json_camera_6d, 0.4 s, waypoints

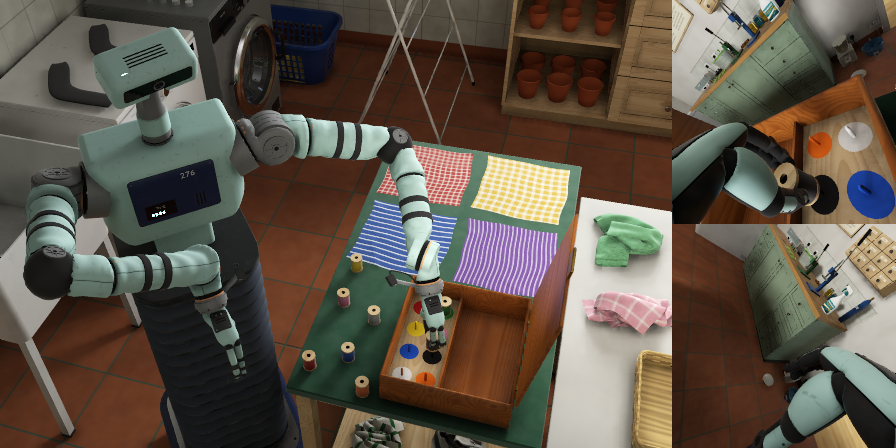R -210 268 1581, 5 72 69, 39 63 -67, 81, tips 13 -10 103, 18 89 104, 3 90 105. L 221 264 1785, 5 72 69, -30 -65 70, 24, tips 13 -19 105, 18 -54 106, 3 -57 105. Base. Camera 1550, -5 -72 -69
{"right": {"position": [-0.210, 0.268, 1.581], "rotation": [0.920, -0.303, 0.249, 0.389, 0.627, -0.675], "gripper": 0.081, "thumb": [0.013, -0.010, 0.103], "index": [0.018, 0.089, 0.104], "middle": [0.003, 0.090, 0.105]}, "left": {"position": [0.221, 0.264, 1.785], "rotation": [-0.953, 0.242, -0.184, -0.300, -0.649, 0.699], "gripper": 0.024, "thumb": [0.013, -0.019, 0.105], "index": [0.018, -0.054, 0.106], "middle": [0.003, -0.057, 0.105]}, "base": [0.000, 0.000, 0.000]}

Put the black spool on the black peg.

{"right": {"position": [-0.210, 0.269, 1.581], "rotation": [0.920, -0.304, 0.248, 0.389, 0.627, -0.675], "gripper": 0.081, "thumb": [0.013, -0.010, 0.103], "index": [0.018, 0.089, 0.104], "middle": [0.003, 0.090, 0.105]}, "left": {"position": [0.221, 0.269, 1.788], "rotation": [-0.953, 0.242, -0.184, -0.300, -0.649, 0.699], "gripper": 0.010, "thumb": [0.014, -0.030, 0.102], "index": [0.017, -0.046, 0.104], "middle": [0.003, -0.054, 0.104]}, "base": [0.000, 0.000, 0.000]}
